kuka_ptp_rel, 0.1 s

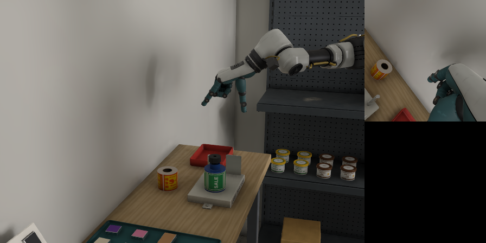R joints -3 75 117 38 -60 44, 478 -479 216, 17 -14 -98, 96 -19 19, 72, tips 15 -12 123, 15 106 124, 6 44 75, -10 40 66, -21 39 60. Torso joints 417. Base. Camera 861 738 589, -20 -93 -31, -98 21 -2

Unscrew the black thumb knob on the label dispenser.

PTP_REL {A1 2.63, A2 -3.68, A3 -0.96, A4 -1.55, A5 -2.95, A6 -2.17}
GRIP(71.6)
